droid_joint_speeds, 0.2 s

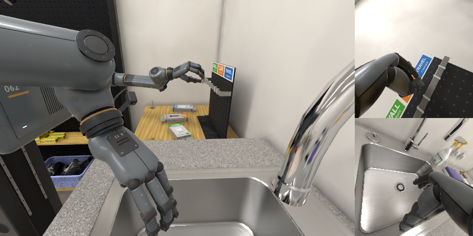R joints 110 89 -105 117 -108 75 -93, 521 -262 192, 0 0 -100, 82 -57 0, 96, tips 17 -13 122, 29 106 123, 6 107 125, -18 107 121. L joints 11 77 -14 104 -54 -13 103, 664 333 306, 90 12 -41, -42 45 -79, 16, tips 17 -31 124, 25 -63 125, 6 -63 125, -13 -56 121. Torso joints 596. Base. Camera 593 -466 440, -5 92 -40, 100 5 0

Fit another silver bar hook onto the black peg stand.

[0.00, 0.00, 0.00, 0.00, 0.00, 0.00, 0.00, 0.00, 0.000, 0.000, 0.000, 0.000, 0.000, 0.000, 0.000, 0.000, 0.000, 0.000, 0.000, 0.000, 0.20, -1.14, 0.01, -0.12, -0.79, -0.51, 0.39, 0.99, 0.000, 0.000, 0.000, 0.000, 0.000, 0.000, 0.000, 0.000, 0.000, 0.000, 0.000, 0.000, 0.001, 0.000, 0.000, 0.00]
